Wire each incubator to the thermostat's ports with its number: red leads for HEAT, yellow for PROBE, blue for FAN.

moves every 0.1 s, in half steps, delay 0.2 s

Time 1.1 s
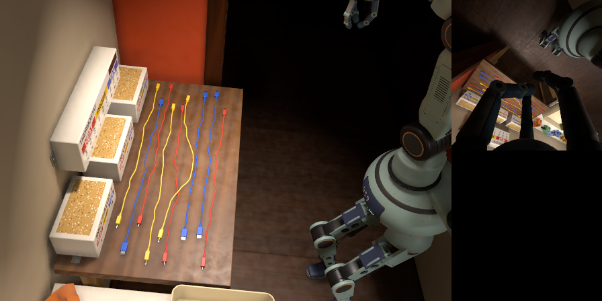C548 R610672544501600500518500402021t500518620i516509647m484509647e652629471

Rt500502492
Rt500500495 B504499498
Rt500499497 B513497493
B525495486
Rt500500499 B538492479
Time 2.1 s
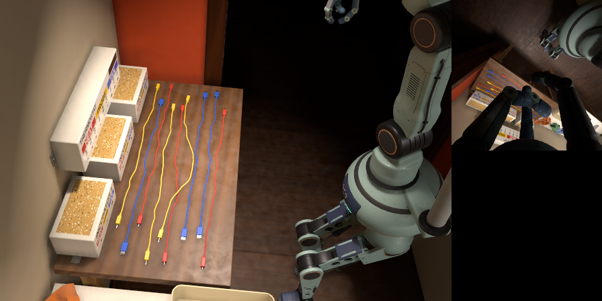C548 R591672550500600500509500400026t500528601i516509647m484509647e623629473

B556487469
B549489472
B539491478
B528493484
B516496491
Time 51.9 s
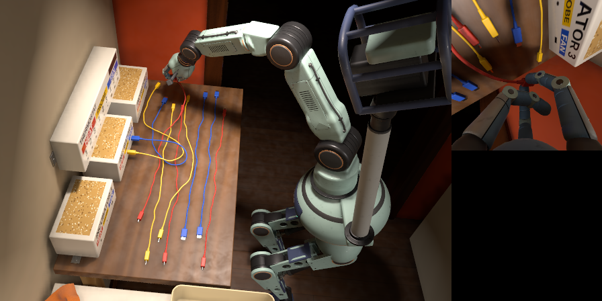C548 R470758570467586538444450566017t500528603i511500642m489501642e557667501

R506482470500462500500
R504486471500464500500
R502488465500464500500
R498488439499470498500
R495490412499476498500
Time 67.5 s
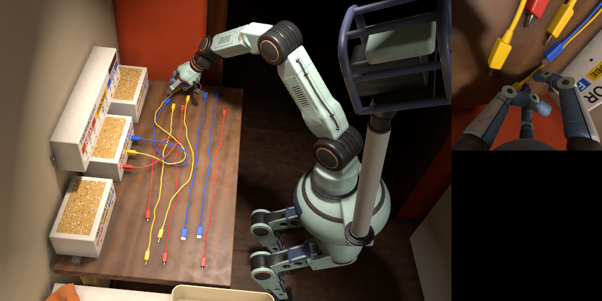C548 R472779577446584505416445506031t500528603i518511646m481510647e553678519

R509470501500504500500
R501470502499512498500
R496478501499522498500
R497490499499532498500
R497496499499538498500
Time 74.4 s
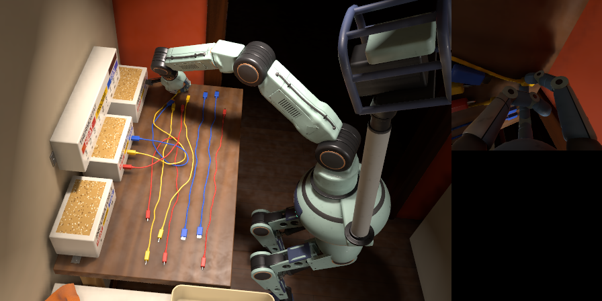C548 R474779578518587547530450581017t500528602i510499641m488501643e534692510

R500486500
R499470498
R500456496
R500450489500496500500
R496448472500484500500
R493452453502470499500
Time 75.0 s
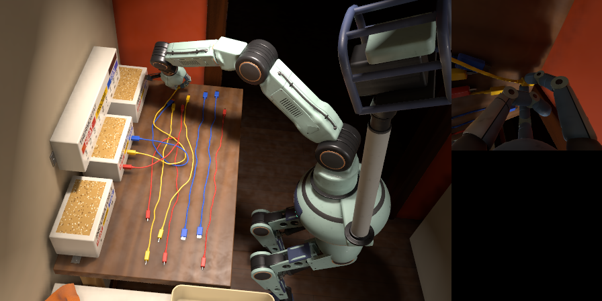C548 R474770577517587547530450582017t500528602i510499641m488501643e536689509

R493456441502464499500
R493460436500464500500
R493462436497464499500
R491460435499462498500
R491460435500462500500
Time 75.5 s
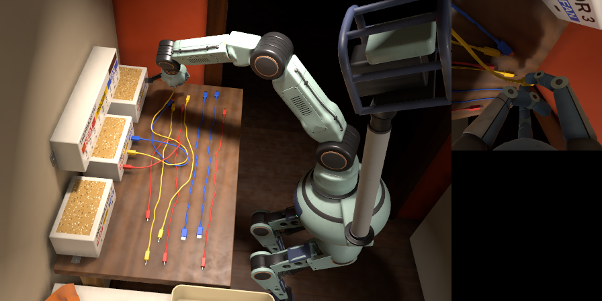C548 R471758561502586550502450586017t500528602i510499641m488501643e546675498

R491460435500462500500
R491460437498462501500
R493460436498462501500
R493460434500462500500
R491460435500462500500
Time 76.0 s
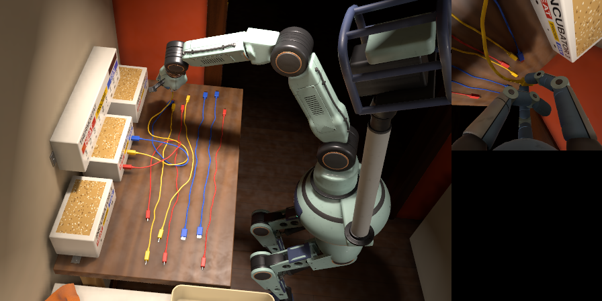C548 R469747544483586548471450581017t500528602i510499641m488501643e558665490

R491460435500462500500
R491460437498462501500
R491462437497462499500
R491460437500462500500
R489460438500462500500
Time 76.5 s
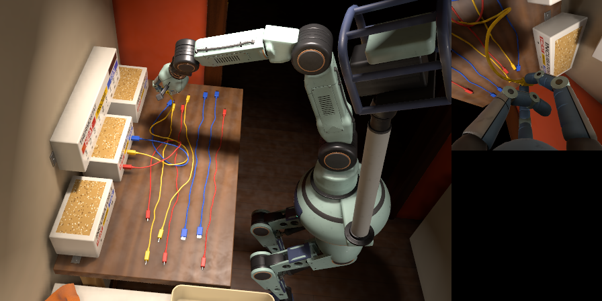C548 R466736526468586539444450566017t500528602i510499641m488501643e568659485

R488462438498462501500
R482466441498462501500
R473470446500462500500
R463476452500462500500
R453482456498462501500
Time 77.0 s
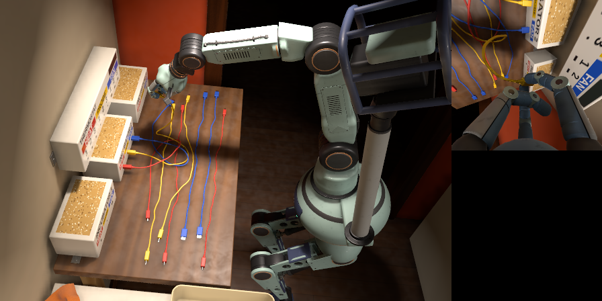C548 R461726509456586525425449542017t500528602i510499641m488501643e574657483

R445486461498462501500
R438490466500462500500
R433494470500464500500
R435500475500470500500
R444506487499482503500
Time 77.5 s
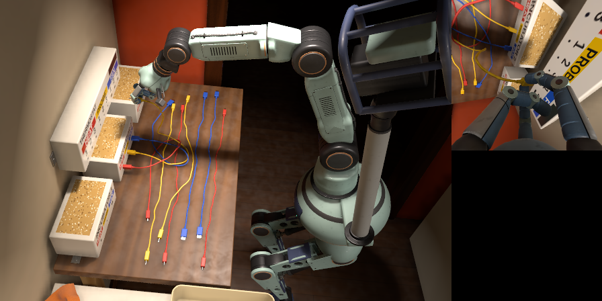C548 R446723498451587508414450513017t500528602i510499641m488501643e563662484

R459512498
R480508503
R494504500500500500500
R500500500
hold
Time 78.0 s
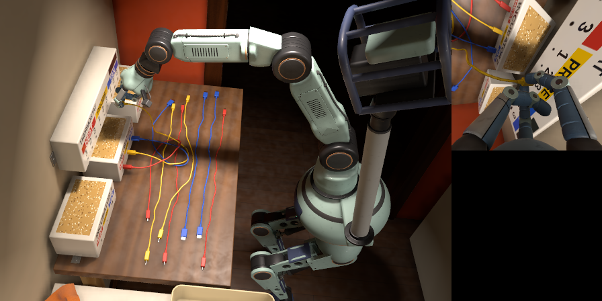C548 R436725496450586504414450507017t500528602i510499641m488501643e554667484

hold
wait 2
R496510491501500502500
R491520482
R486530475501502502500
R486534473500502504500
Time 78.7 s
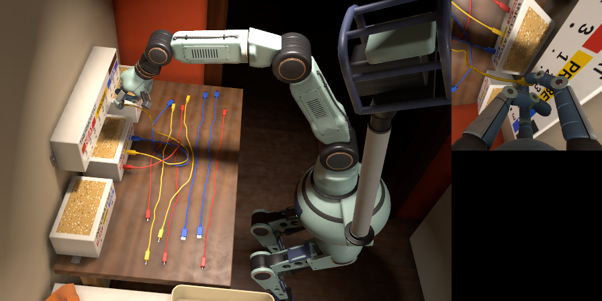C548 R436727494449586504414449506017t500528602i510499641m488501643e554667484

R487526482
R489514493
R493506498
R496500500
R496498500
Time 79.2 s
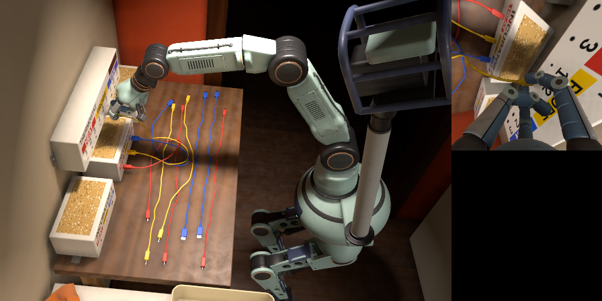C548 R432733490448585504415448507017t500528602i510499641m488501643e552668483

R494500500
hold
R496500501
R496500501
R494500500
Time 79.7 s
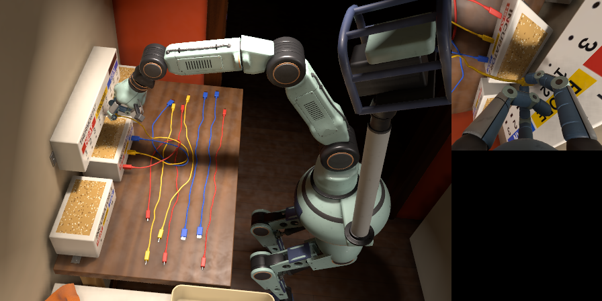C548 R431732490448585504415447507017t500528602i510499641m488501643e551669483

hold
R498500501
hold
hold
hold
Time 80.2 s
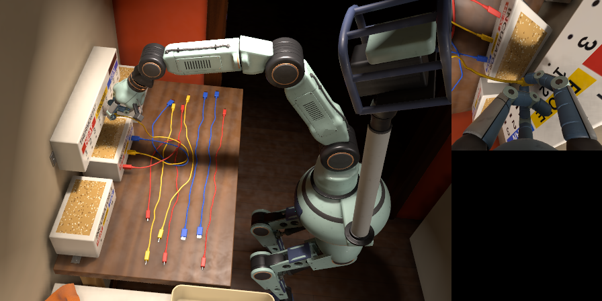C548 R431732490448585504415447507017t500528602i510499641m488501643e550670483

R496502501501500504500
R494502500501500508500
R489502500
R485502501
R484502502
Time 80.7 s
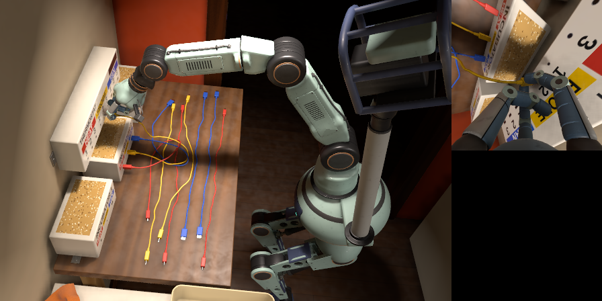C548 R430732490445583505417444507017t500528602i510497641m489500643e551669483

R484502502
R481502501
R481502501
R484502502
R485504501
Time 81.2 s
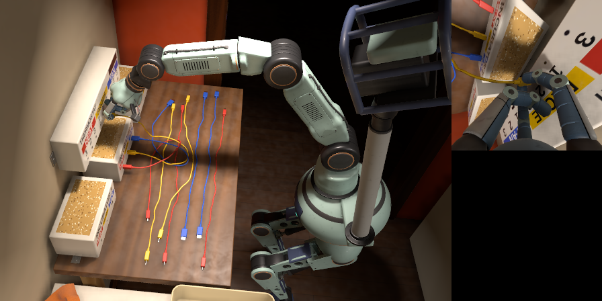C548 R428732490445583505417445507019t500528602i510493639m489496640e548671483

hold
hold
hold
R498504501
R508504499
R506504500
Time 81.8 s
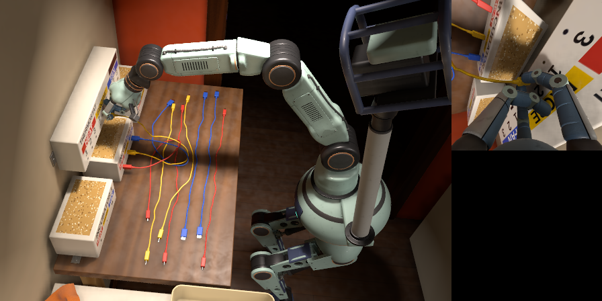C548 R427732490445583505417445507019t500528602i511493639m489496640e548671483

hold
hold
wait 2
Rt500500501i512507501m490506499
Ri510506499
Ri510506498m490506498
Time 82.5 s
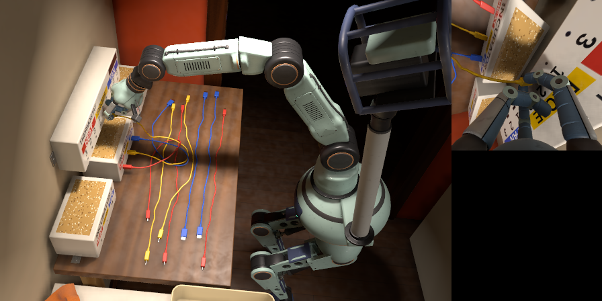C548 R429733490445583505417444507018t500528602i511497640m489499642e549670483

Ri513508502m488507502
Ri504507505m497505504
Rt500500499i497505505m502504505
Ri493503504m505502504
Ri495502503m505501502
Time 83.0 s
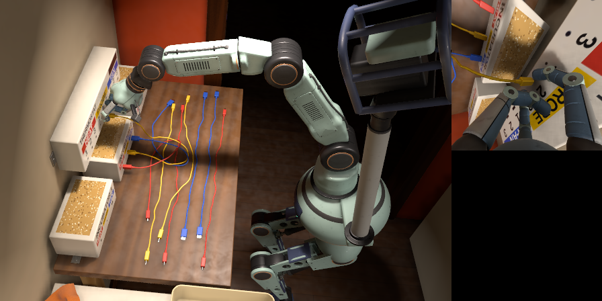C548 R428733490445583505417444507037t500528603i525508642m476509643e549670483

hold
Rt500500501m502500501
hold
hold
R506496500501500502500
R515494499
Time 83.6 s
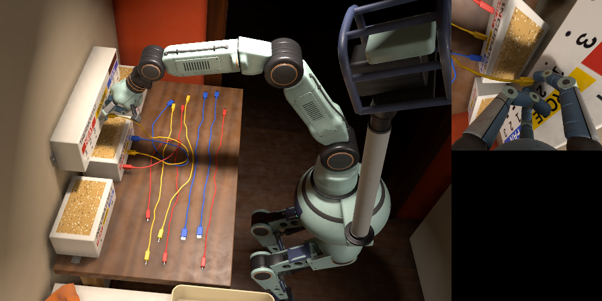C548 R428733490445583505417444507031t500528603i519511646m482510647e549670483

R527500498502498506500
R535508497502498510500
R532510499501498508500
R521508499
hold
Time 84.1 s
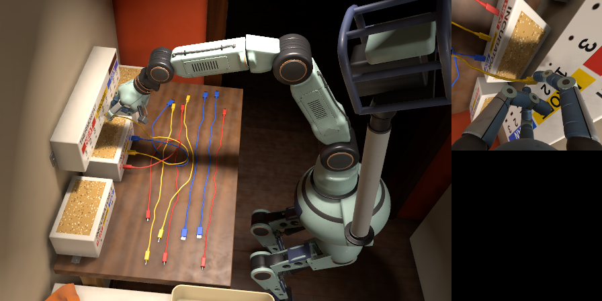C548 R434733490440580505420440505031t500528603i519511646m482510647e558665483

hold
hold
Ri492495501m509495500
Ri489494500m512493499
Ri488493499m512494499
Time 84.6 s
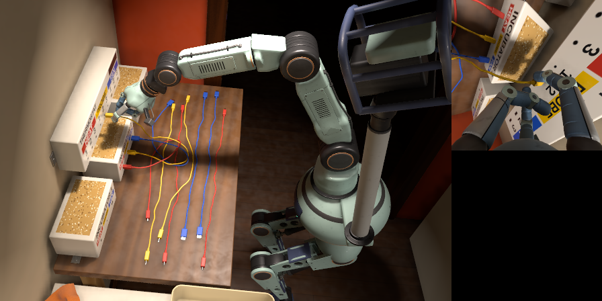C548 R436734490440580505421439505029t500528603i518510647m483509647e559664483

Rm507496498
Ri493496498m505498498
Ri490495495m508497496
Ri486494493m511496495
Ri484493490m514496492
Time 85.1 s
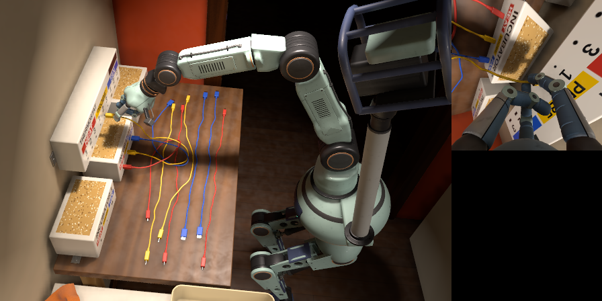C548 R436734490440580505421439505016t500528603i509504647m491504647e558664483

Ri482493489m517496491
Ri481494488m519497489
hold
hold
R496500501
R490500502
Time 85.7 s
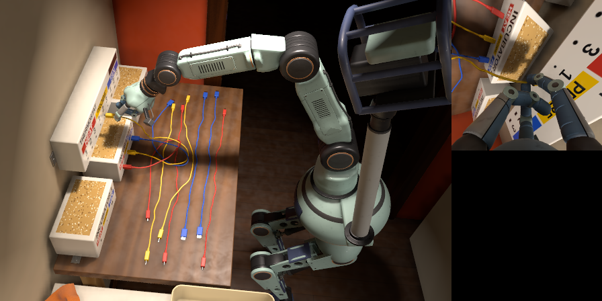C548 R436734490440580505421439505014t500528603i508503647m492502646e558664483

R485500501
R483500500i497503500m504504500
R483500500i494507500m506508501
R481500501i492512500m508514501
R479502501i489515498m511515499
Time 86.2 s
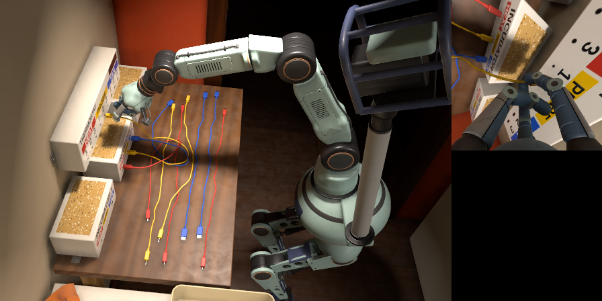C548 R434733490440580505420440505015t500528603i509499646m491499646e556666483

R475500501i488515498
R470500500t500500499i488514498
R471502502
Ri494507500m505508500
Ri490513500m508514500
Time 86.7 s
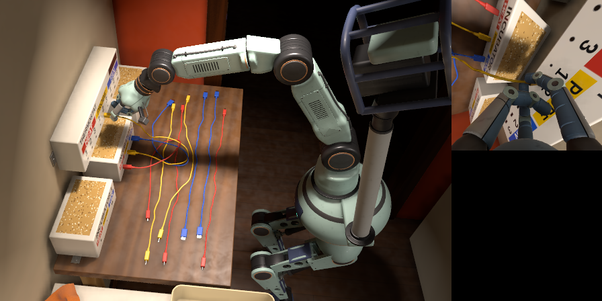C548 R432733490441580505420441505015t500528602i509498645m492497645e554667483

Ri490516501m509516501
Rt500500501i491516502m507517502
Ri492517503m507518503
Ri493518503m506518503
hold
R485506501
R492508501
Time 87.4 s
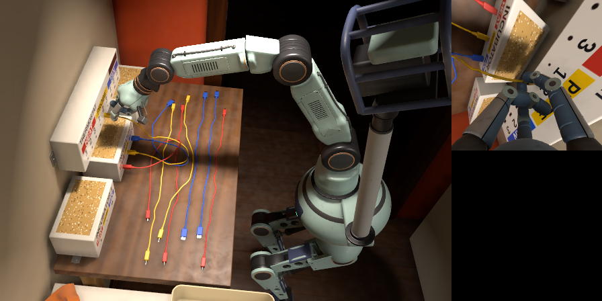C548 R432733490441580505420440505016t500528603i508495645m491495645e553667483

R496508501
R498506501
R496504501
hold
R490502502i496499496m505501497
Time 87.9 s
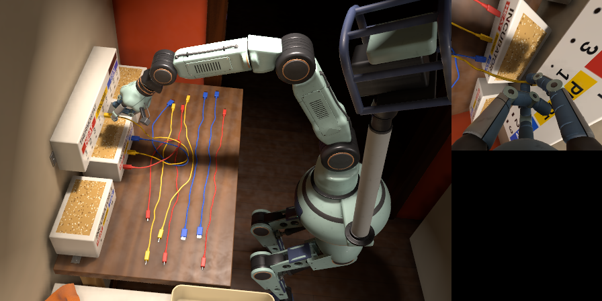C548 R434733490440580505420440505015t500528603i509504648m491503647e556666483

Ri494499495m508500495
Ri506505499m495506499
Ri508510499m492510499
Ri509513500m492512500
Rt500500499i512515502m488512503
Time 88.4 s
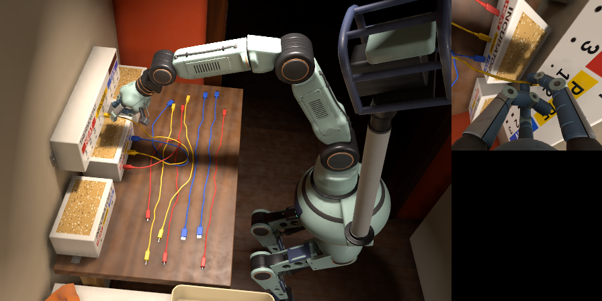C548 R433734490440580505420440505020t500528603i513506646m489504645e555666483

Ri507505503m494503503
Ri501498502m498499502
Ri497494500m502496500
hold
Ri497497498m501499499
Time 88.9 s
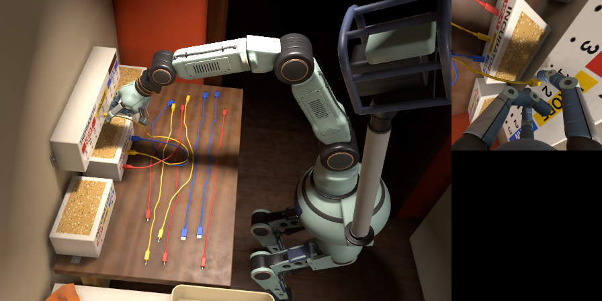C548 R432734490440580505421440505034t500528602i521513648m481512647e555666483

Rt500500501
Ri499499499
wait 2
R508486499
R518472497
R533468492500494500500
R544474488500486500500
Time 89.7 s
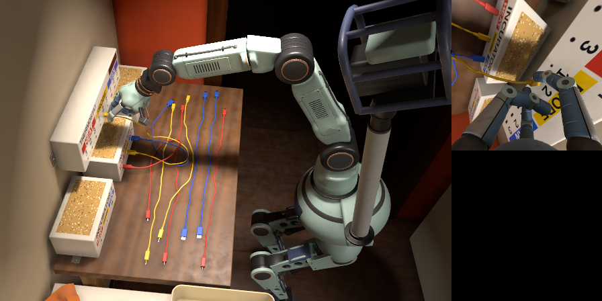C548 R433732490440580505421439505031t500528603i518511646m482510646e558665482

R552492480499476498500
R559510474501468497500
R560518471501464497500
R557518470499464496500
R551516464500464496500
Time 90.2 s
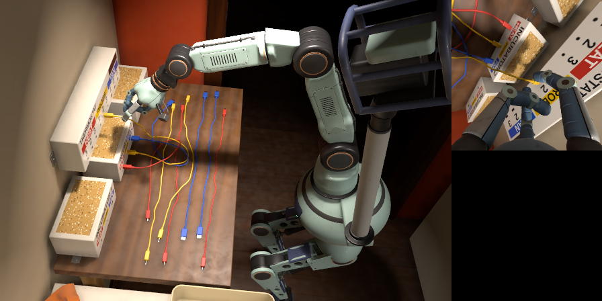C548 R447729485440580493421440489031t500528603i518511646m482510646e570658482

R542516459500462496500
R532514454501462497500
R524512450501464497500
R515508443501464497500
R507508438500462496500
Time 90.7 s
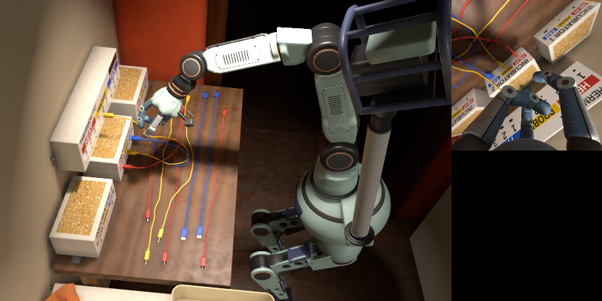C548 R459734473448582475428442462030t500528603i518511646m482510646e575657482

R497506435500462496500
R491506431501464497500
R492506433502464499500
R493508434502464499500
R493516443501464497500
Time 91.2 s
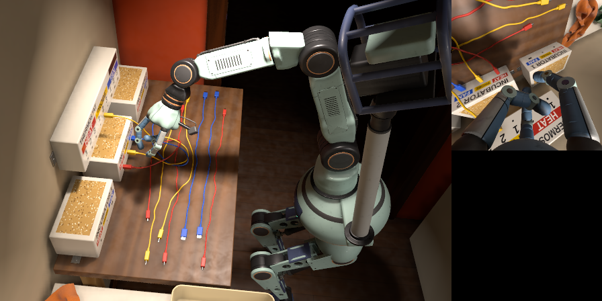C548 R460735455462584460443445438031t500528603i518511646m482510646e567660481

R494524449501464497500
R493534460500464500500
R496542467500464500500
R498552477502464499500
R499560485502464499500
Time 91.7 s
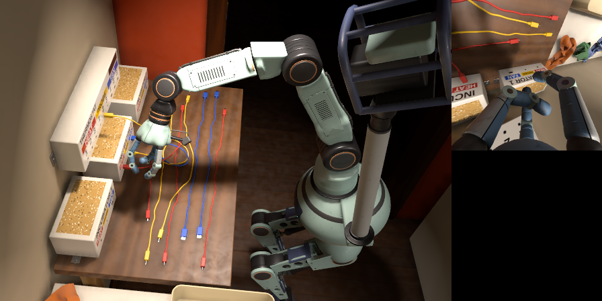C548 R459742441479585451467447422031t500528603i518511646m482510646e555666478

R497566493502464499500
R499572496502466499500
R499572496503468501500
R499568496503472501500
R499556498502484499500
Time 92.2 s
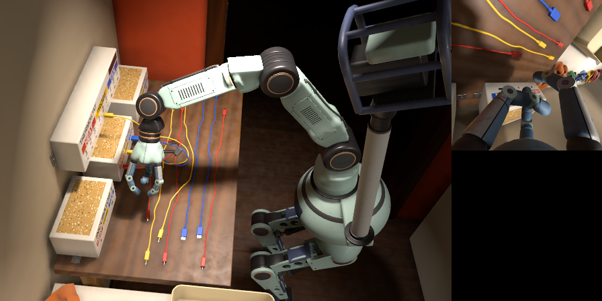C548 R459760438497586449494449414030t500528603i518511646m482510646e542676477

R500542500
R501522502
hold
hold
hold
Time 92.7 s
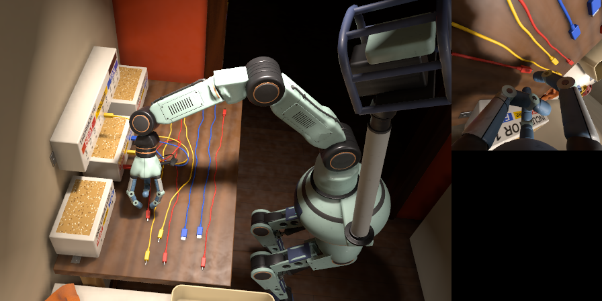C548 R460771438502586450503450414030t500528603i518511646m482510646e537681476

hold
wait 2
R498506511500498500500
R496514525
R494522536500498500500
R493526539501496502500
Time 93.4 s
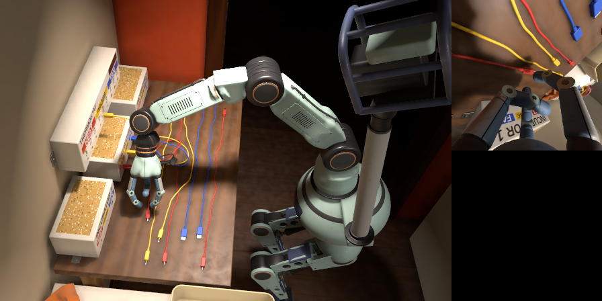C548 R459772440502586450504450414030t500528603i518511646m482510646e537682477

R493526528
R496526512
R500520500
R505514490
R507508480
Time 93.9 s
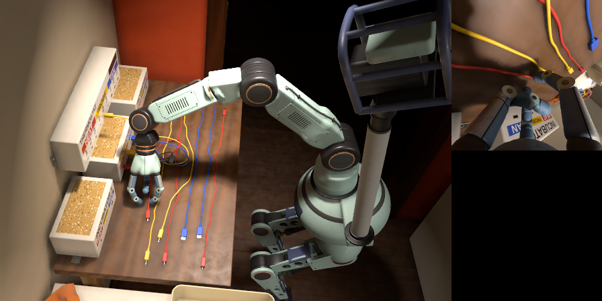C548 R458779446503587450506450414031t500528603i518511646m482510646e534685479

R509502473
R508500469i501500501
R506500470i502500501
R502500476
R501502480i503500501
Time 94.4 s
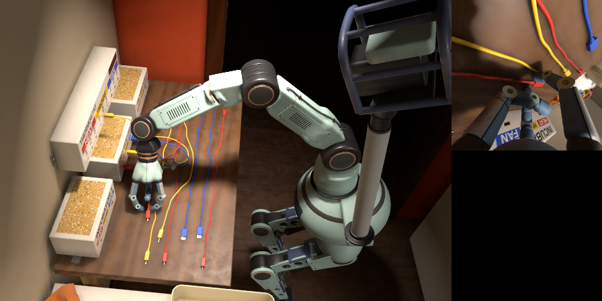C548 R460780439503587450506450414030t500528603i518510646m482510646e535684477

hold
hold
hold
Ri502501501
hold
hold
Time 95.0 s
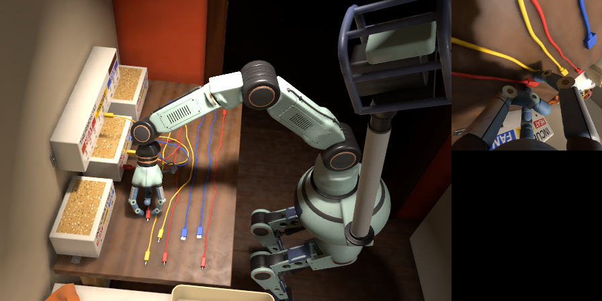C548 R460780437503587450506450414031t500528603i518511647m482510646e535684476

R499500498499500498500
R499500496
hold
R500500500500498500500i500500501
Ri499499500
R500500500i497499499
Ri496498498
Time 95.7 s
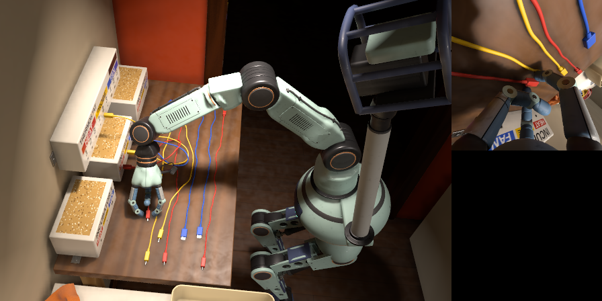C548 R460780436504586450506450414032t500528603i519511648m482510646e534684475

R500498500i496497497
R500496500i499499499
Ri502501500
Ri502502501
Ri502501501
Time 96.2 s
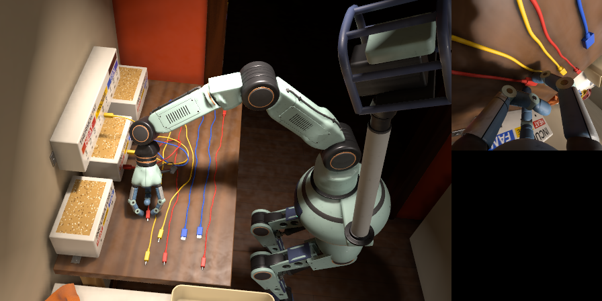C548 R460779436504586450506450414029t500528603i517510646m482510646e534684475

hold
Ri491495500m509495500
Ri480489489m520489489
Ri480488488m521488488
Ri480489486m520489486
Ri478493485m522493485
Ri477497485m523497485
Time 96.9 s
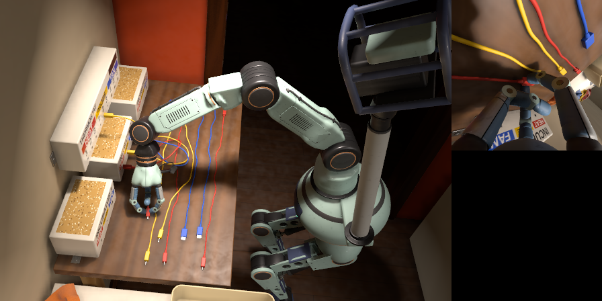C548 R460779436504586450506450414018t500528603i511500643m489501643e534684475

Ri477499486
Rm523499486
Rt500500499
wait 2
R500486500
R502470499
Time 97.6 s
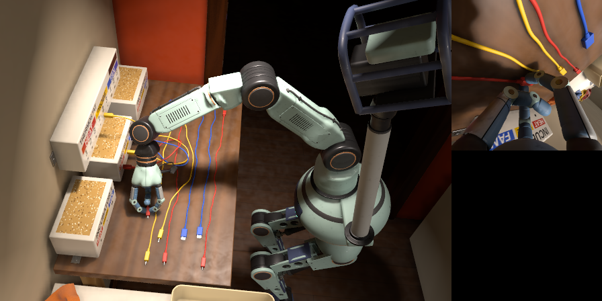C548 R460779436504586450506450414017t500528602i511499642m489500642e534684475

R513458501500502500500
R531456503
R560468507500504500500
R589486509502506499500
R603494513502508499500
